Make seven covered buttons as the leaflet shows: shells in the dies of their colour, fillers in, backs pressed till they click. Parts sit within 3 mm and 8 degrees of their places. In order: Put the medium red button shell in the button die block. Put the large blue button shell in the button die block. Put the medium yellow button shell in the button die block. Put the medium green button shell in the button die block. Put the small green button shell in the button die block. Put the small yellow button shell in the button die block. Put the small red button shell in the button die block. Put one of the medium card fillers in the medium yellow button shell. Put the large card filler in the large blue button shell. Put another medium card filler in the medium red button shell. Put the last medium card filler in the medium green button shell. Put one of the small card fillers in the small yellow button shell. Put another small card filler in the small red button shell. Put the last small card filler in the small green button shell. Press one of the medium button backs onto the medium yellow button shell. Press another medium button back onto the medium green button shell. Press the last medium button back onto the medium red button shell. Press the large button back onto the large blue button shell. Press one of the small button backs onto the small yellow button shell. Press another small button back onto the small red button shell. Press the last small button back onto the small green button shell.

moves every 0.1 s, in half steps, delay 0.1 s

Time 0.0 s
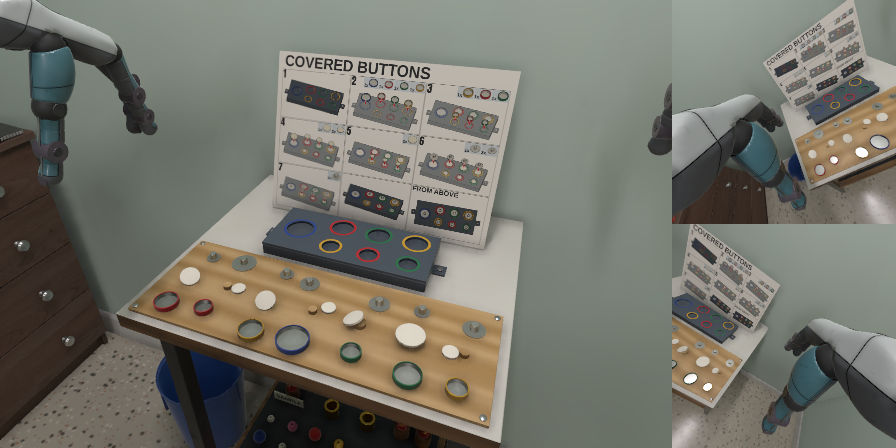C533 R568539331500600500535500594119t521486652i530630654m506630655e573496193 L432552378500600499466499406119t522514652i530370654m506370654e314537356

hold
Li499500500m500502500
Li497500500m500524498
Li494500500m500554482
Li493500499m502567454
Lm503548448
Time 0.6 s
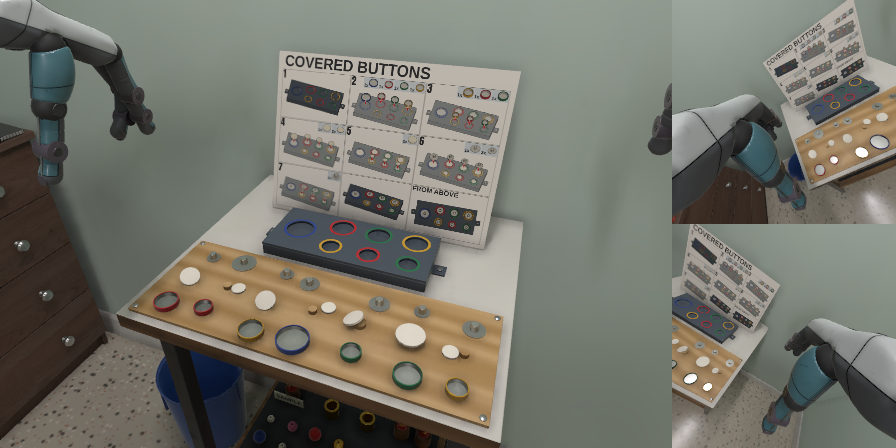C533 R568539331500600500535500594119t521486652i530630654m506630655e573496193 L432552378500600499466499406095t521514652i524372653m506425635e314537356

Lm502521463
hold
Lm500502492
Li500501500m500500494
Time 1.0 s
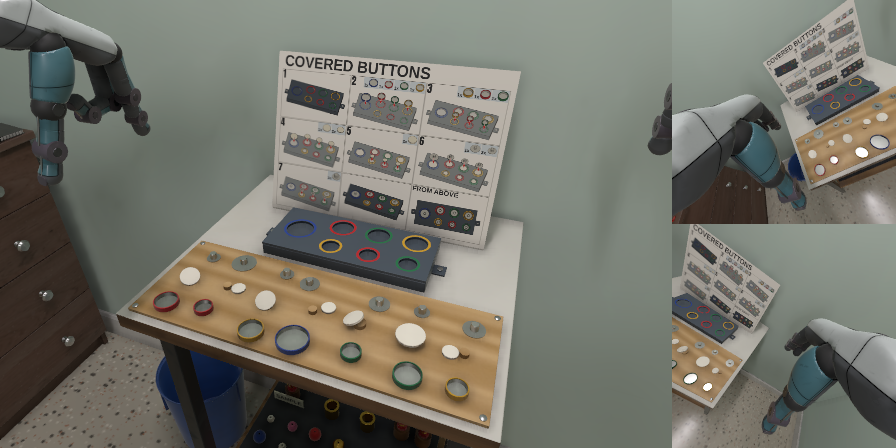C533 R568539331500600500535500594119t521486652i530630654m506630655e573496193 L432552378500600499466499406083t522514652i522374654m508446597e314537356

L500504500500506500500t500497501i500504500
L501512503500514500500t500493501i500506500
L500524504500518500500t500490501i499506499
L500536504500520500500t499489501i499507499
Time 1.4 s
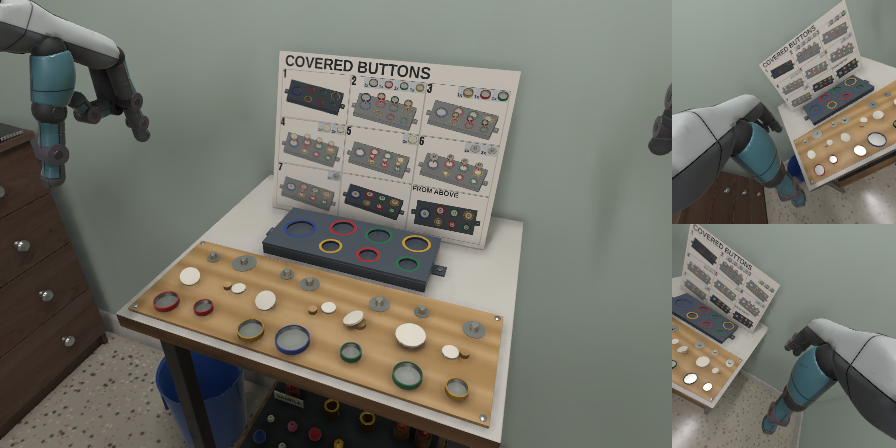C533 R568539331499600500535500594119t521486652i530630654m506630655e573496193 L432554379499600499459499409072t522507653i522384655m508445593e312539355

L502546505500522500500t500490500i500508499
L504554506501522498500t500490500i500509500
L503558508501522498500t500489500i500510496
L503560508500522500500t500491499i501510491e479528489
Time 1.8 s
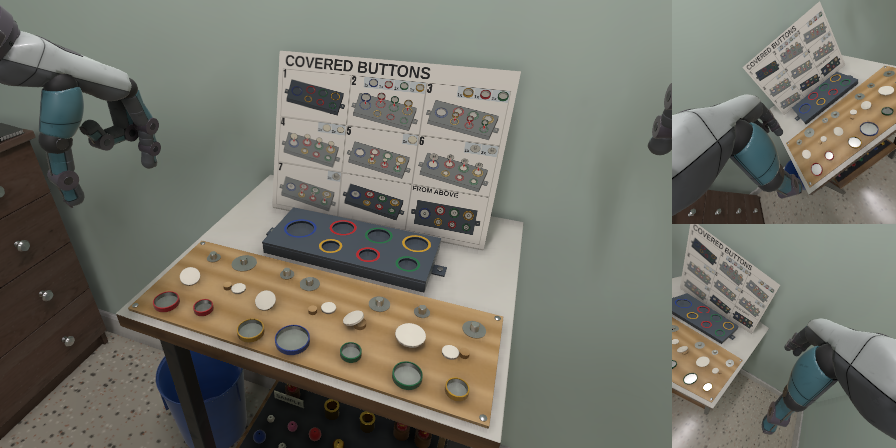C533 R568539331499600500535500594119t521486652i530630654m506630655e573496193 L432565380500600500445500416053t521494653i521395654m508445593e308546354

L503558508498522499500t500490493i502510485
L501558507498520499500t502490486i503509484
L501560507501520498500t502490484i501503492
L503560508501520498500t502495489i501503495
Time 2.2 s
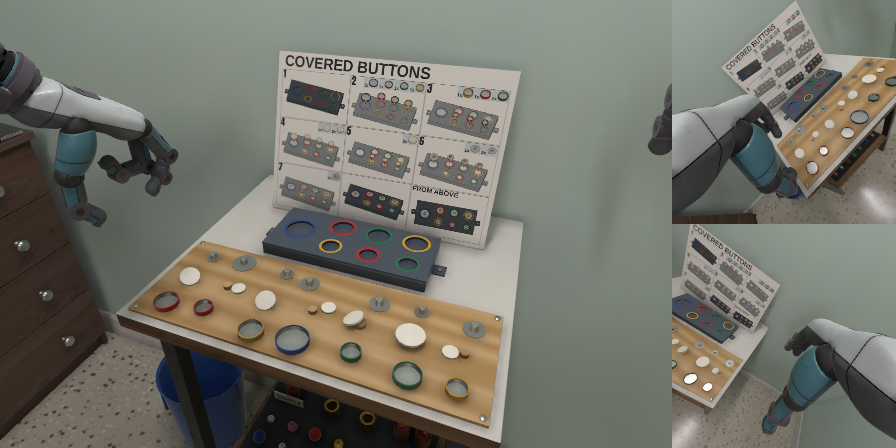C533 R568539331499600500535500594119t521486652i530630654m506630655e573496193 L433577381500600500433499426033t523480641i524408636m508445593e304552351

L503558508500522500500t500495492
L503558508500522500500t500498499i500502499m500500499
L503558508500522500500t500499498m500501500e489520491
L503560508501520498500t500501501
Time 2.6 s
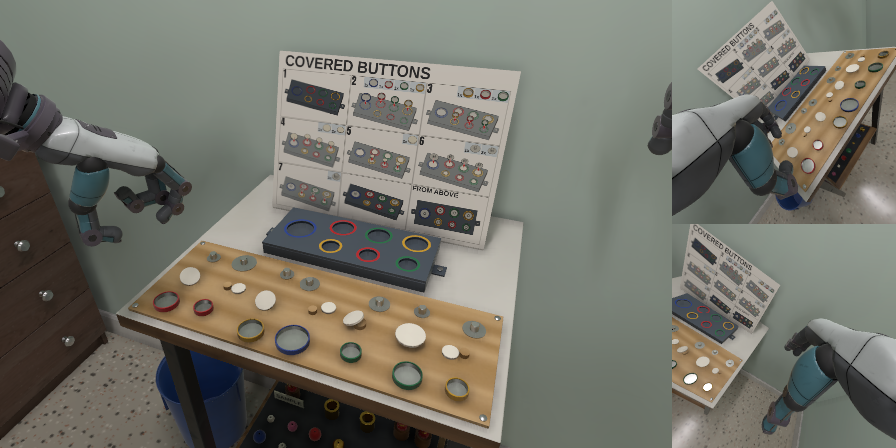C533 R568539331499600500535500594119t521486652i530630654m506630655e573496193 L434589383499600500422499437028t524476635i525409635m508445592e302558350

L503558508501520498500t500498500i500503499m500500499
L502560505498520499500t500499499i500499500m500499500
L502558505498522499500i500499500
L502560505500522500500m500500501
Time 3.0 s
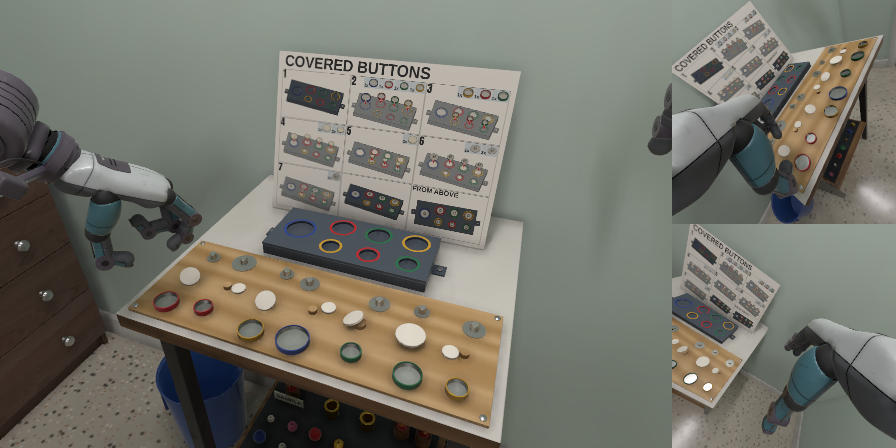C533 R568539331500600500535500594119t521486652i530630654m506630655e573496193 L434601384500600499414499449027t524475634i525409635m508445593e300563348

L502556505501522498500
L501548503501520498500e495512496
L502536501500520500500e498508499
L502524501500522500500
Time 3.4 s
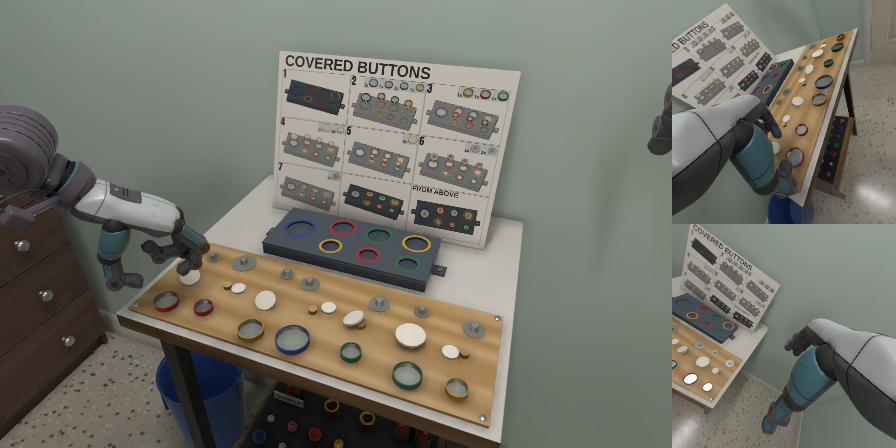C533 R568539331500600500535500594119t521486652i530630654m506630655e573496193 L434611385500600500407500463028t524475634i525409635m508445593e300566348

L502514501500516500500
L500508500
L500504500500502500500
hold
